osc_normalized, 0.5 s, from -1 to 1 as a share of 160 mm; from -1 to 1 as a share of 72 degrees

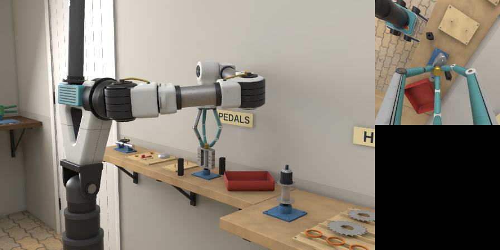R 494 -135 131, 0 0 -100, 100 -9 0, 21, tips 0 -18 199, 15 8 199, -14 8 199. Camera -689 -1216 469, 70 70 -16, 71 -71 0

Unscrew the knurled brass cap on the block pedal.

[0.005, -0.002, -0.003, 0.002, 0.000, 0.340, 0.73, 0.000, -0.033, 0.007, 0.058, 0.041, 0.019, -0.074, 0.032, 0.021]
